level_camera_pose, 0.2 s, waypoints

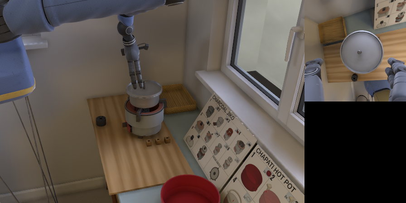R -67 732 1565, 19 96 22, 4 22 -98, 152, tips 0 -102 171, 15 100 172, -15 99 173. Camera 1847, 0 50 87, 100 -1 0
R483683641519596522504522402152t500500500i500500500m500500500

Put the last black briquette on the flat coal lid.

R468684643523592531533523408152t500513506i500487506m500488505
